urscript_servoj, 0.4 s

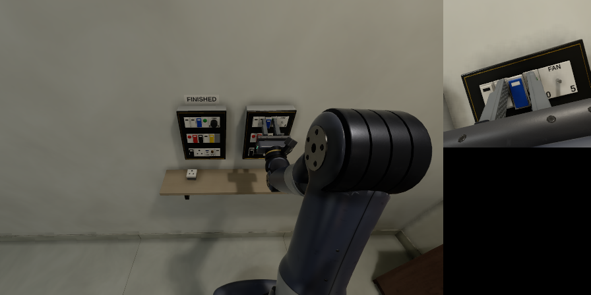R joints 6 24 117 -6 -72 4, 576 -35 1121, 93 0 36, -1 -100 0, 29. Torso joints 423. Base. Camera 25 152 1459, 77 -1 -64, -2 -100 0
servoj([0.1086, 0.4258, 2.0401, -0.1014, -1.2632, 0.0665])
rq_move(188)
set_torso([0.423])
set_base([0.000, 0.000, 0.0000])

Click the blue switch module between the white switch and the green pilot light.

servoj([0.1114, 0.3935, 2.0547, -0.1138, -1.2076, 0.0745])
rq_move(172)
set_base([0.000, 0.000, 0.0003])
